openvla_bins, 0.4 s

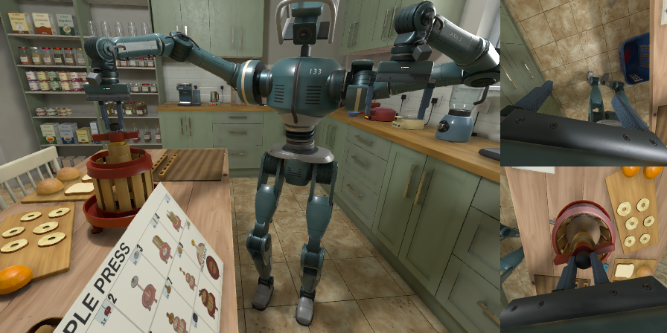R -413 -127 734, -2 94 34, -92 12 -37, 26. L 370 -140 622, -2 93 35, -91 -16 37, 110. Base. Camera 490, 2 -93 -35

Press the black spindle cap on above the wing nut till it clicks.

128 135 131 128 128 128 1 128 128 128 128 128 128 255 128 128 128
